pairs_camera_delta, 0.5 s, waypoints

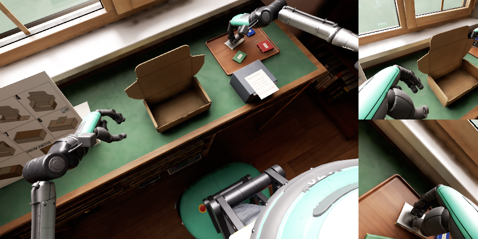R 236 -343 839, 5 36 93, -62 -72 31, 1, tips 15 41 123, 23 55 125, 6 58 125, -10 42 59, -22 41 53. L -170 24 569, 55 15 82, 29 89 -35, 33, tips 15 -22 124, 24 -71 125, 6 -71 125, -10 -40 66, -21 -40 59. Base. Camera 1476, -5 -36 -93

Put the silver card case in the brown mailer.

R: position x=+2 y=+4 z=+5 rotation rx=-0.2 ry=+0.2 rz=-0.1 grip=+67 thumb thumb_x=+0 thumb_y=-34 thumb_z=+1 index index_x=+0 index_y=+34 index_z=+0 middle middle_x=+0 middle_y=+30 middle_z=+0 ring ring_x=+0 ring_y=-1 ring_z=+6 little little_x=+0 little_y=-1 little_z=+6 | L: position x=+0 y=-1 z=+0 rotation rx=-0.1 ry=+0.0 rz=+0.0 grip=-1 thumb thumb_x=+0 thumb_y=+0 thumb_z=+0 index index_x=+0 index_y=+0 index_z=+0 middle middle_x=+0 middle_y=+0 middle_z=+0 ring ring_x=+0 ring_y=+0 ring_z=+0 little little_x=+0 little_y=+0 little_z=+0 | base forward=+0 left=+1 turn_left=+0.0
